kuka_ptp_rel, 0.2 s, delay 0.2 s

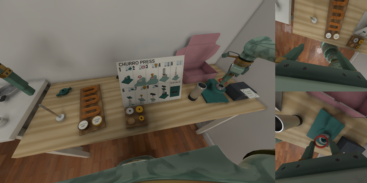R joints 102 70 -112 55 130 -93 -26, 456 -633 955, -1 1 -100, 61 -79 -1, 46. L joints 131 72 -98 121 160 -132 104, 362 329 1159, 0 0 -100, 7 -100 0, 110. Torso joints 338. Base. Camera 140 -14 1368, 61 -11 -78, -18 -98 0

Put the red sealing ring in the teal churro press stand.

R: PTP_REL {A1 -0.08, A2 -0.07, A3 0.02, A4 -0.17, A5 0.06, A6 0.02, A7 -0.11}
R: GRIP(43.2)
L: PTP_REL {A1 0.00, A2 -0.07, A3 0.00, A4 -0.01, A5 -0.01, A6 0.02, A7 0.03}
